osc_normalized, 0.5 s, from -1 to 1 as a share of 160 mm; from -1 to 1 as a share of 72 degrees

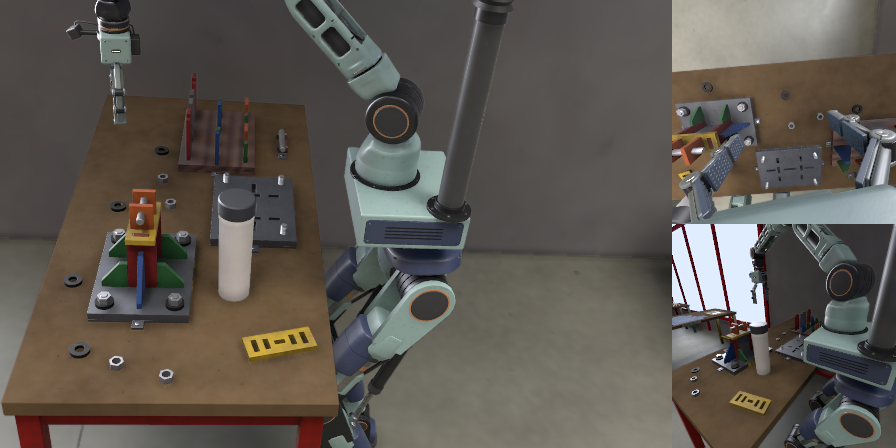R 604 -185 1020, 0 -1 -100, 18 -98 1, 134. Base. Camera 347 1423 1839, -13 -82 -56, -99 9 10

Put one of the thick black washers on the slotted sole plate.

[0.049, -0.039, -0.662, 0.002, 0.001, 0.143, 0.10, 0.000, 0.000, 0.000]
